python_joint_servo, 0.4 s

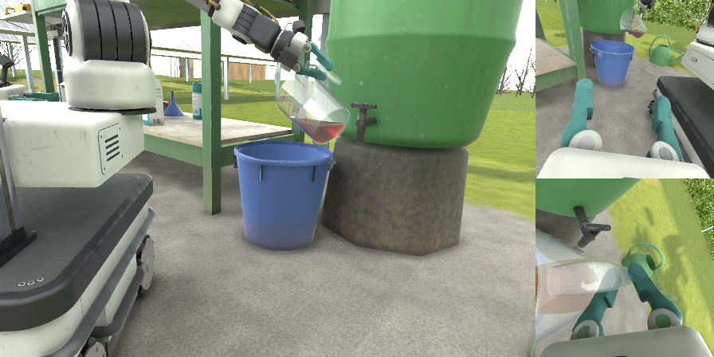R joints -31 46 -88 130 -39 9 -145, 248 -567 478, -15 -88 -44, -51 -31 80, 9. L joints 53 59 41 105 -139 -76 -148, 416 110 380, -11 -99 -7, -98 12 -14, 72. Torso joints 54. Camera -507 -368 453, 95 -11 -29, -10 -99 4
right.servo_j([-0.534, 0.806, -1.540, 2.261, -0.681, 0.165, -2.539])
right.gripper.move(0.009)
left.servo_j([0.919, 1.025, 0.709, 1.833, -2.423, -1.328, -2.586])
left.gripper.move(0.072)
torso.move(0.054)

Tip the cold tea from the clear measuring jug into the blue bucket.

right.servo_j([-0.601, 1.003, -1.479, 2.192, -0.701, 0.336, -2.519])
right.gripper.move(0.000)
left.servo_j([0.919, 1.026, 0.709, 1.832, -2.424, -1.328, -2.586])
